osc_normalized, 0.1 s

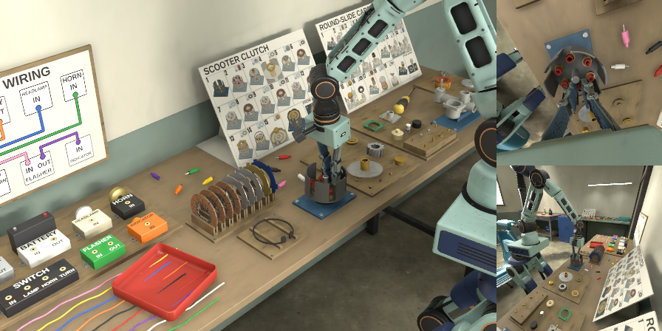R 435 1 887, -3 -17 -99, 98 -18 0, 12. Base. Camera -227 1211 1778, 52 -67 -53, -80 -60 -2

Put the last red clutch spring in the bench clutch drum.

[0.000, 0.000, 0.000, 0.000, 0.000, 0.000, 0.61, 0.000, 0.000, 0.000]
